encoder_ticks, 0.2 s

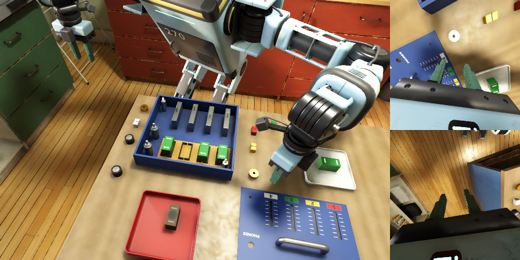R joints 135 50 -88 121 -76 95 -127, 428 -202 949, 0 1 -100, -33 94 1, 42. L joints 116 86 -76 101 92 -98 94, 432 528 899, 0 -1 -100, -98 19 0, 42. Torso joints 334. Base. Camera 815 520 1420, -54 -36 -76, -57 82 2
3584,2614,1046,3429,1179,3130,607,42,3366,3021,1180,3195,3089,937,3121,42,334,0,0,2048

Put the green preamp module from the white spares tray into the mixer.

3584,2613,1046,3429,1179,3131,607,42,3349,3105,1185,3226,3100,953,3172,42,334,0,0,2048
